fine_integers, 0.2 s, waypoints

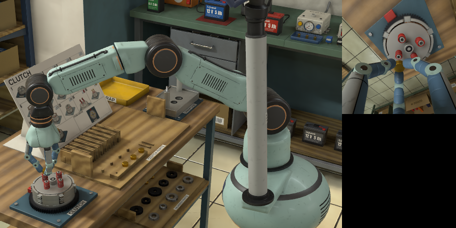R 488 428 140, 0 0 -100, -90 -43 0, 15, tips 0 -15 146, 14 8 146, -14 8 146. Base. Camera -476 1502 1049, 41 -79 -46, -88 -47 3
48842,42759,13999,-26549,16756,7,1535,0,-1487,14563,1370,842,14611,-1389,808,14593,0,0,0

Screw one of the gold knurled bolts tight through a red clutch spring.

48844,42761,13699,-26529,16743,-5,31,0,-787,14263,270,242,14011,-289,208,13993,-8,2,1
